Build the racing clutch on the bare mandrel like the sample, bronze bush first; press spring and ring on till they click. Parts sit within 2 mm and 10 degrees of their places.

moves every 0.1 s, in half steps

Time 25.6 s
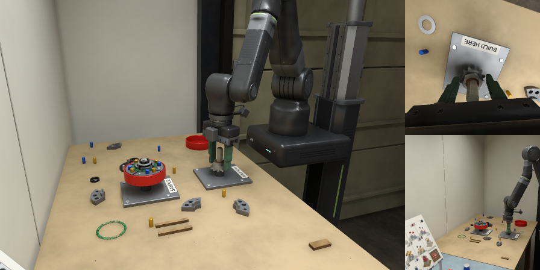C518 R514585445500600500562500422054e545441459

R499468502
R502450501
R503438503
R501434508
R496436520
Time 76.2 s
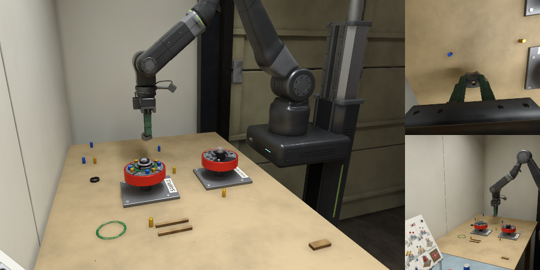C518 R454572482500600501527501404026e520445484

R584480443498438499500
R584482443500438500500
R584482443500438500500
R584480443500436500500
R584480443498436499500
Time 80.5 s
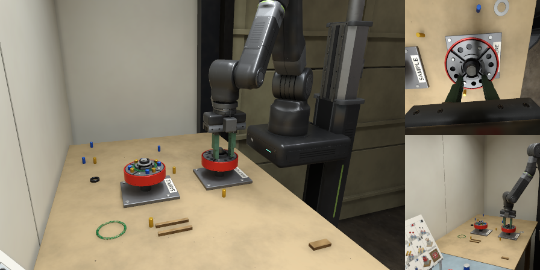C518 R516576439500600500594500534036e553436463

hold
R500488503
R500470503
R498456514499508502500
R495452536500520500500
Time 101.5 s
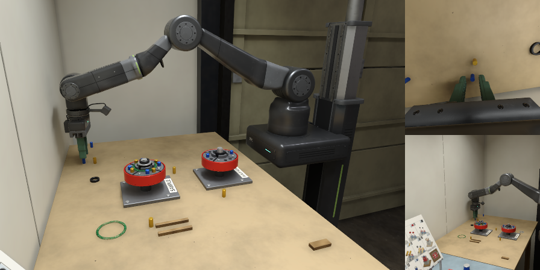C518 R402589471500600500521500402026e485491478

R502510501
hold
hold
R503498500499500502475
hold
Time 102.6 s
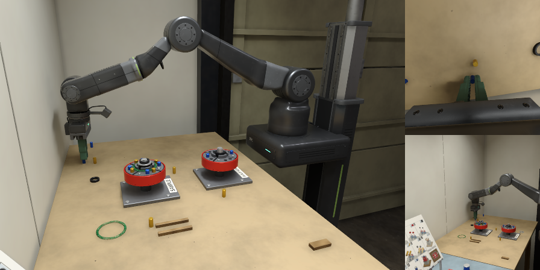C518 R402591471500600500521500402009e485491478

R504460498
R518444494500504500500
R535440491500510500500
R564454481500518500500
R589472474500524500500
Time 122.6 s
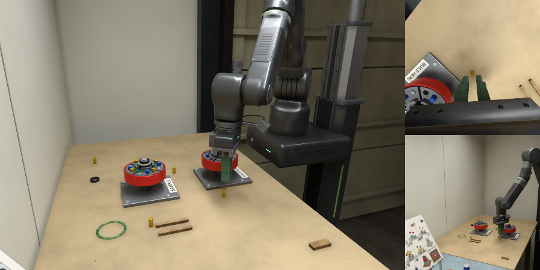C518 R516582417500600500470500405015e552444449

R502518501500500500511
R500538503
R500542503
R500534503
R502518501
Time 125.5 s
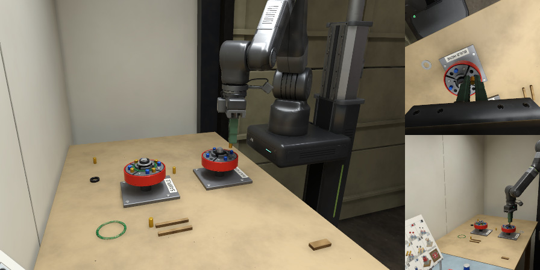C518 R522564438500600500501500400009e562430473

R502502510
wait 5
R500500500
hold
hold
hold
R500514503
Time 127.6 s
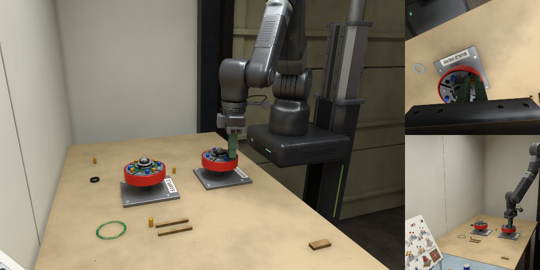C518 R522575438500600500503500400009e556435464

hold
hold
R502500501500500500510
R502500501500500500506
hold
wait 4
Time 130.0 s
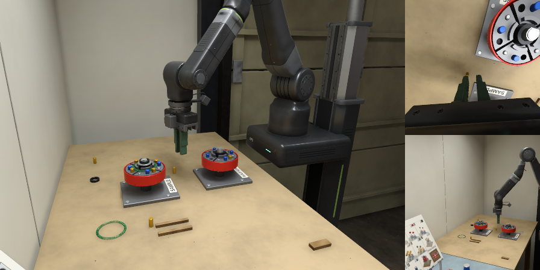C518 R483579452501600500563500422015e533442468

R467532514502482501500
R485514508
R497502503499498502500
hold
hold
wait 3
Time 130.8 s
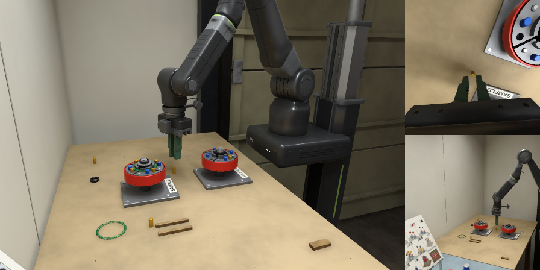C518 R480582453500600500567500426015e528446467

R503498500
hold
hold
hold
R502518501500500500511
R502538501
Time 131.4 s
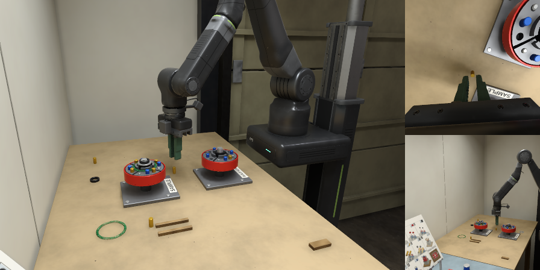C518 R480584453500600500567500426015e527446466

R502540501
R502534501
R502518501
R502504501
hold
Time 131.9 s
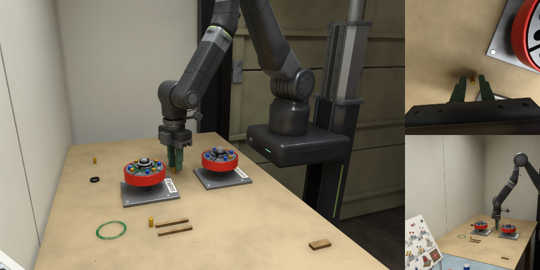C518 R480591453500600500567500426026e523451463

hold
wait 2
R502500501500500500474
hold
hold
R502498501
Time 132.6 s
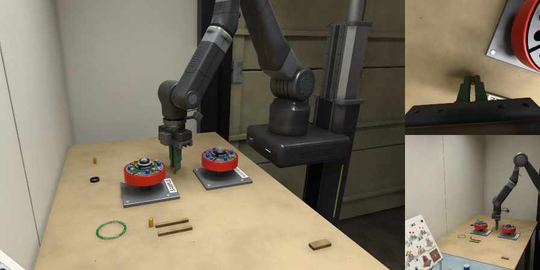C518 R480591453500600500567500426008e523451463

hold
hold
R502486501
R502466501
R507446501500496500500
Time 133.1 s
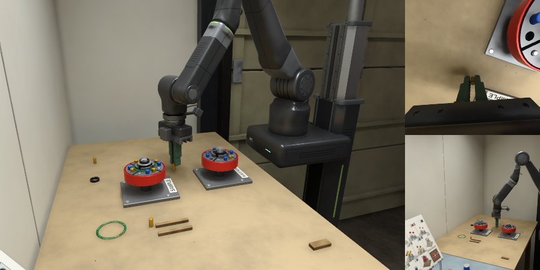C518 R480586453500600500568500426009e525449465

R517430502500490500500
R534426500500482500500
R551430502500472500500
R561438503500466500500
R565450501500464500500
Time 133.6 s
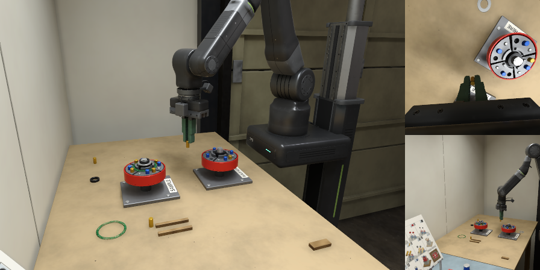C518 R490569453499600500581500442009e542436473

R565464501501464498500
R565476501501464498500
R564484503500464500500
R564492503498464499500
R564496503498464499500
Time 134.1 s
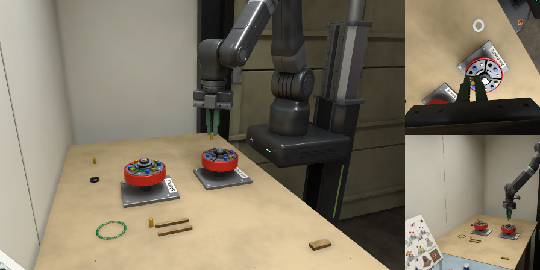C518 R510563453500600500597500477009e556429479

R562500501500466500500
R552502501500472500500
R538506502501478498500
R521506503501486498500
hold
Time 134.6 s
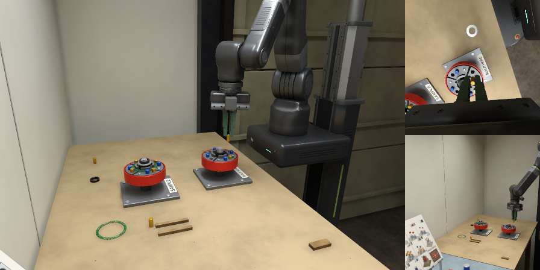C518 R520564453500600501600500497009e563428481

R502500501498500499500
hold
hold
R502514501
R502530501
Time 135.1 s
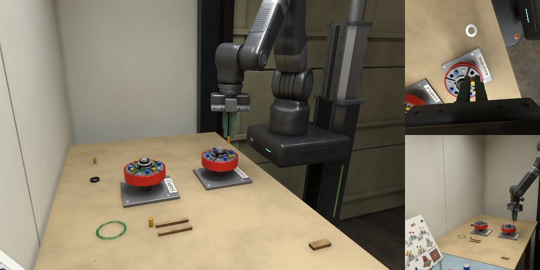C518 R521566453500600500600500497009e562428480

R500534503
R500528503
R500520503
R500512500
R500508500
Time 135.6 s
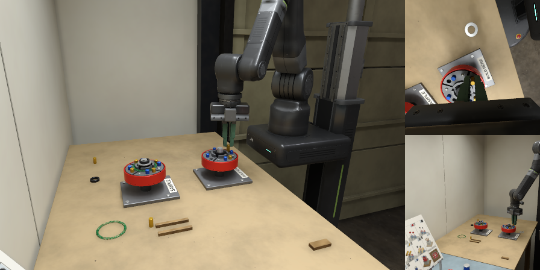C518 R521572454500600500600500497009e557431473

R502510501
R502512501
R502514501
R502510501
hold
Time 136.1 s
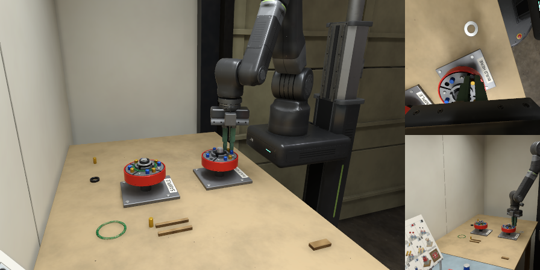C518 R521576454500600500600500497009e554432470

hold
hold
R500498503500500500510
R500498503500500500506
hold
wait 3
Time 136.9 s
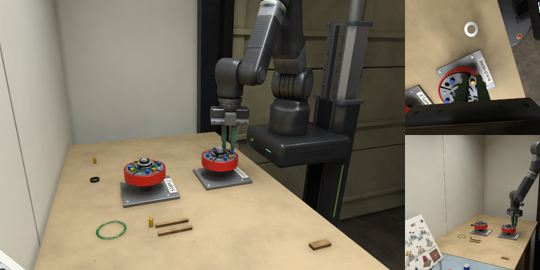C518 R521575454500600500600500497015e555432471

R500496500
R500480500
R498462499
R489454482499506502500
R473456461500514500500
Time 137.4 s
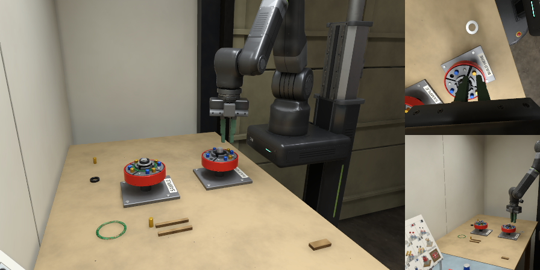C518 R520569452500600500600500495015e559430476

R458478439500520500500
R447500424500524500500
R441512419500526500500
R441516419500526500500
R443520419500526500500
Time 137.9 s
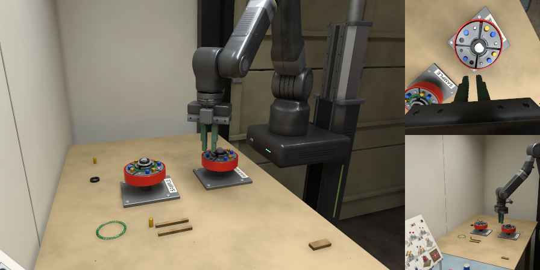C518 R504568429500600501596500471015e551436465

R443522419499526502500
R442522420499526502500
R444522422499526502500
R445522420499526502500
R445522420497526500500
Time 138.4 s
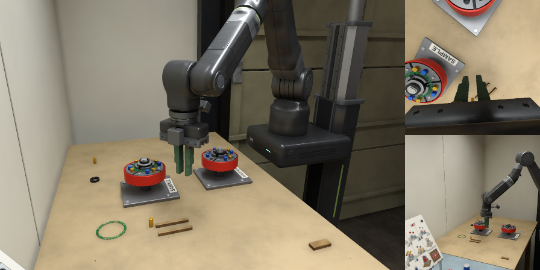C518 R489574409500600501586501450015e540449449

R444522422497526500500
R444522422500526500500
R447520424500526500500
R451518431499524502500
R462514449499518502500
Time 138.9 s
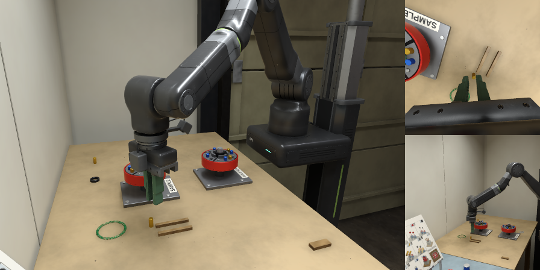C518 R473581386500600501570500429015e530467436

R475508465499512502500
R488502484
hold
hold
R502498501
hold
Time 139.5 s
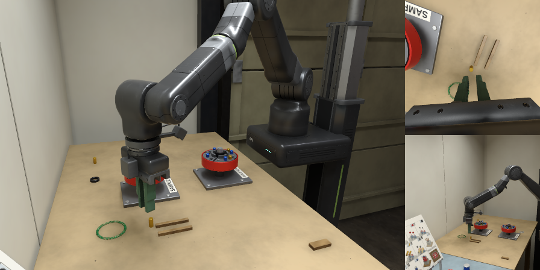C518 R470582382500600500567501426015e528472433

R502508504500500500511
R505526510
R505538512
R503538508
R502526504
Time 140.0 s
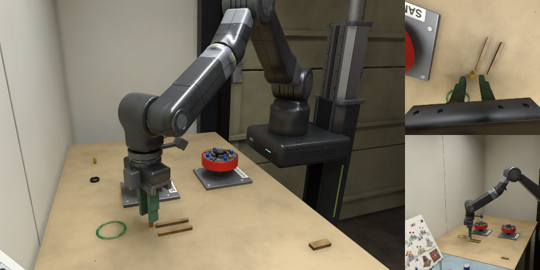C518 R471589383500600501567501426026e527475431

R502510501
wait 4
R500498503
hold
R500496503
hold
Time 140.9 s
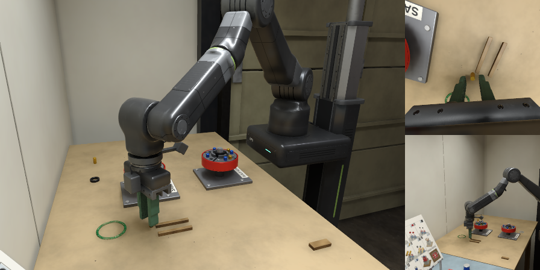C518 R471591384500600501567501426026e527475431

hold
hold
R500498503498500499474
hold
hold
hold
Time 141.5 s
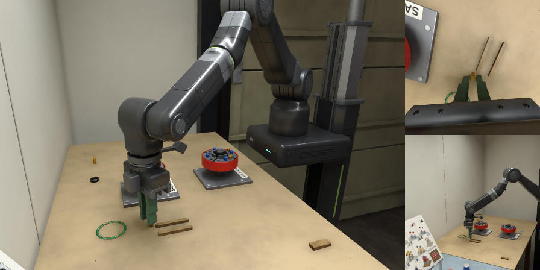C518 R471591384500600500567500426015e526475431

hold
hold
R502488501
R503468503
R506448511499502502500
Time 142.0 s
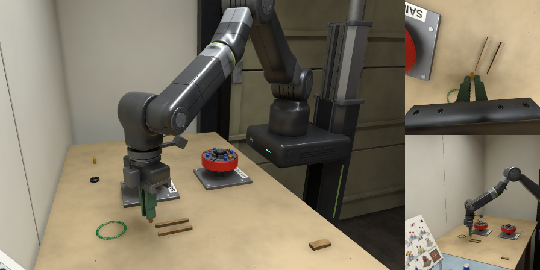C518 R471587384500600500567500426008e527474432

R513436525499506502500
R525442548500512500500
R536458574501520498500
R544470589501524498500
R548472595500526500500
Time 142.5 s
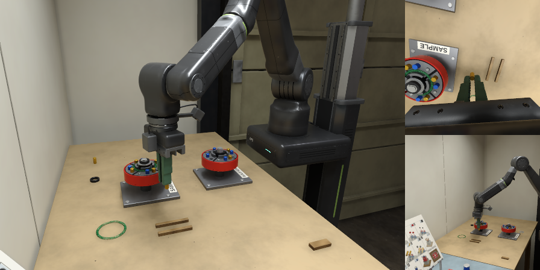C518 R480575401500600500554500416008e534457443

R549474593500526500500
R549474593501526498500
R546474593503526500500
R546474593502526501500
R547474592500524500500
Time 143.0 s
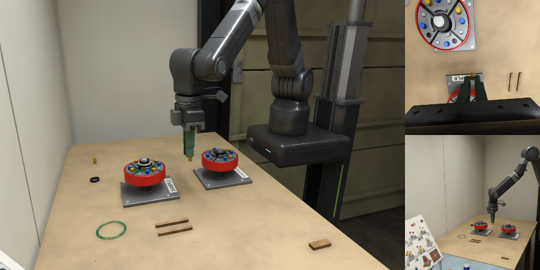C518 R493568427499600500531500405008e543441460

R549472593501524498500
R547476592501526498500
R544480589500524500500
R538490575500520500500
R528500556501516498500
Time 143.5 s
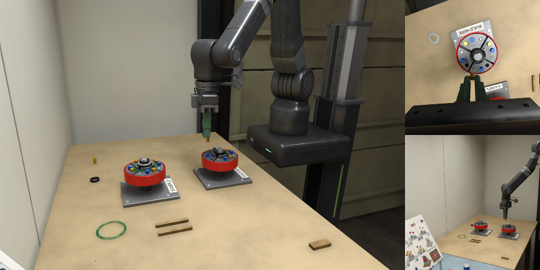C518 R504563449500600500510500401008e553431476

R518506531501510498500
hold
R502500504
hold
hold
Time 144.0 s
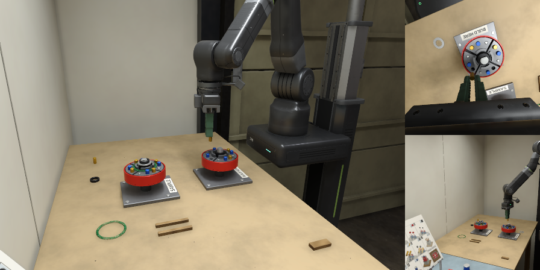C518 R506564452500600500507500400008e554430477

R500514500
R500530500
R498534499
R499528502
R500520503
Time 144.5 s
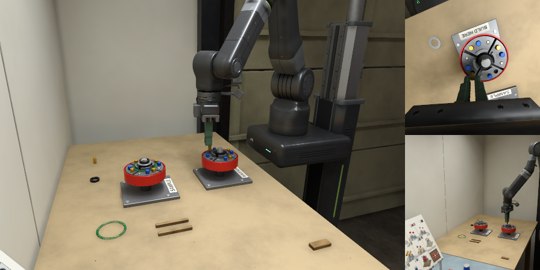C518 R505571452500600500507500400008e549433473

R502512501
R502508501
R502508501
R502512501
R502516501
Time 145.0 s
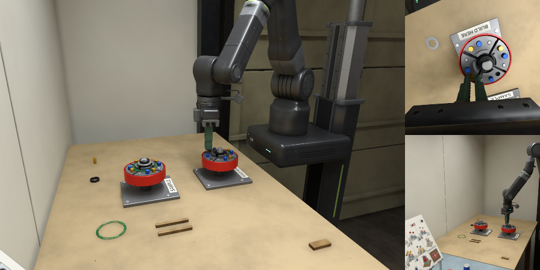C518 R505575452500600500507500400008e547435471

hold
hold
hold
R500500500500500500510
R500500500500500500507
hold
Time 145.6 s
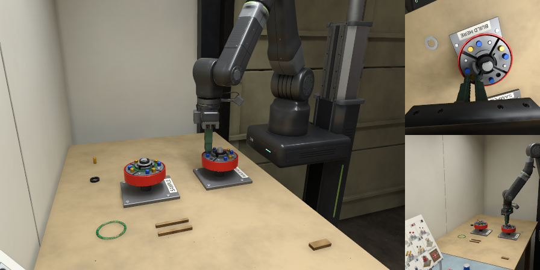C518 R505575452500600500507500400008e546436469

hold
R500488503
R500470503
R489458504499496502500
R467456508499492502500
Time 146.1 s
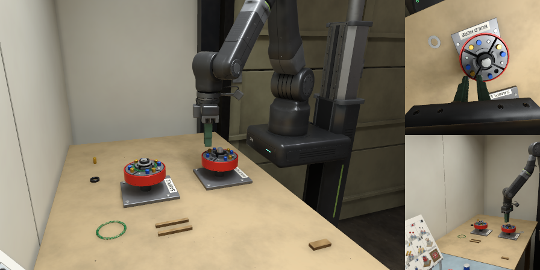C518 R504570452500600500509500400015e549433473

R439470513500488500500
R416496517501484498500
R404514519500482500500
R401518520500482500500
R404516519502480501500
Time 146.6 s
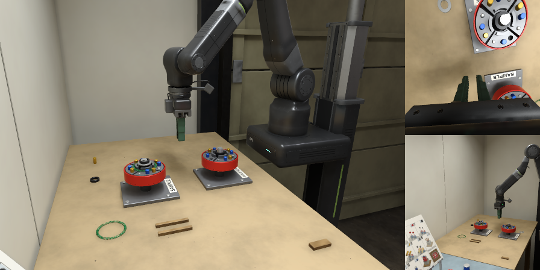C518 R481569456501600500523499403015e536438474

R404516519500480503500
R402516521500480503500
R402516521502482501500
R404516519500482500500
R404516519499480502500
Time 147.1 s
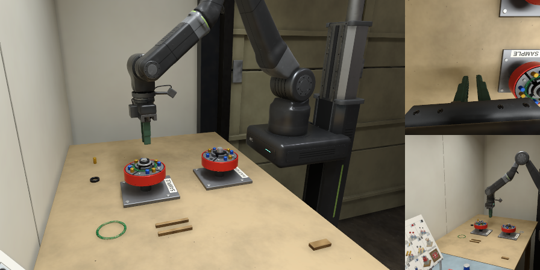C518 R457573461501600500539500408015e518449475

R404516519500480503500
R404516519502482501500
R404518519500482500500
R404518519499480502500
R406516519499480502500
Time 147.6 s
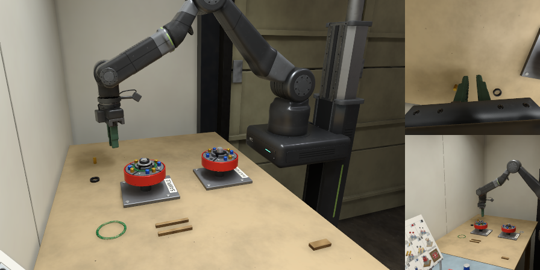C518 R426579467501600500558500418015e501466476

R410514518500482503500
R424512514500486503500
R447508512500490500500
R469504508500494500500
hold
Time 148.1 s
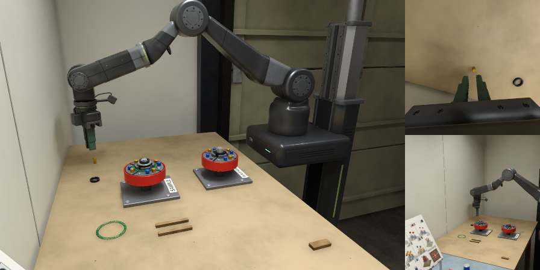C518 R408582470501600500567499426015e490481478

hold
hold
R500498500
hold
hold
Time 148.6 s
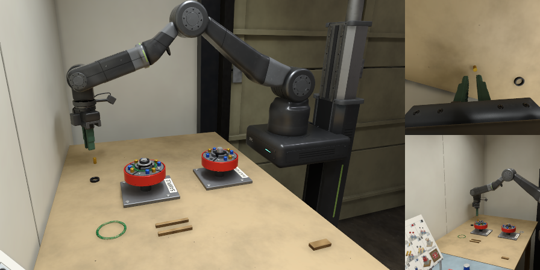C518 R408582470500600500567500426015e490481478

hold
hold
R504500498
hold
R501498498
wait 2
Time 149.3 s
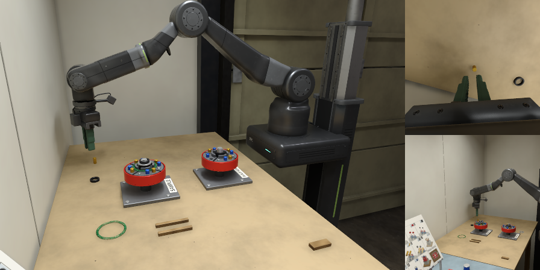C518 R408582470500600500567500426015e490481478

R508518499500500500511
R514536499
R510540498
R504534498
R503518500
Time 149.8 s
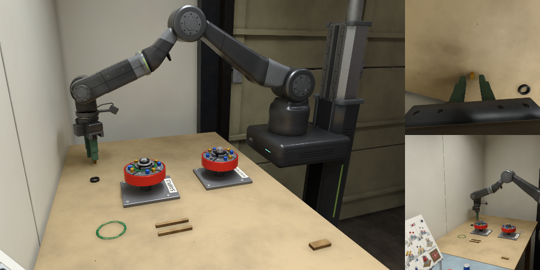C518 R409591470501600500567500426026e489484477

R502504501
R502498501
hold
hold
hold
R503498500500500500474
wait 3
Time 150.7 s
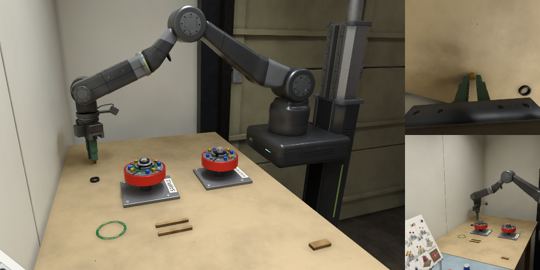C518 R410591470500600500567500426014e489484477

hold
hold
R502486501
R502466501
R511450496499496502500
